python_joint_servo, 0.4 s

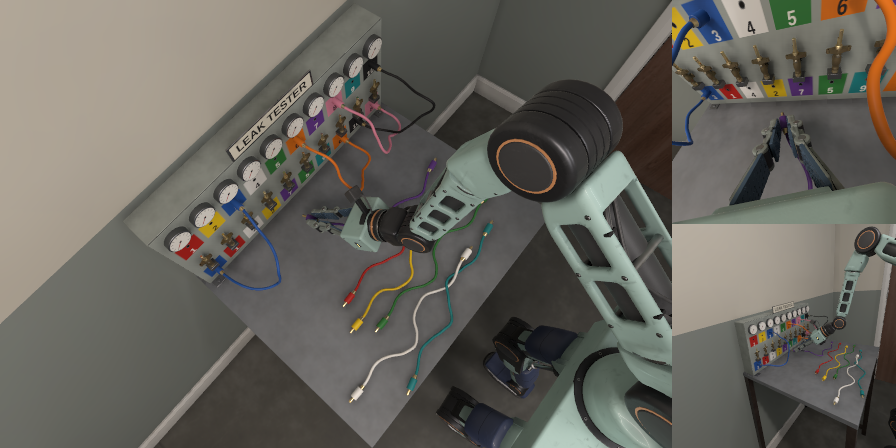R joints 12 53 9 118 -21 -43 -4, 643 41 70, 78 24 -58, 29 -96 -1, 13. Torso joints 405. Base. Camera 319 224 938, 30 -21 -93, -75 -65 -10
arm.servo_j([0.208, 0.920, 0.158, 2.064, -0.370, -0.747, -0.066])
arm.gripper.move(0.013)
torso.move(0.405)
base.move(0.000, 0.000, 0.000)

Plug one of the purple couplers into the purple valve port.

arm.servo_j([0.063, 0.993, 0.116, 1.943, 0.045, -0.820, -0.130])
arm.gripper.move(0.000)
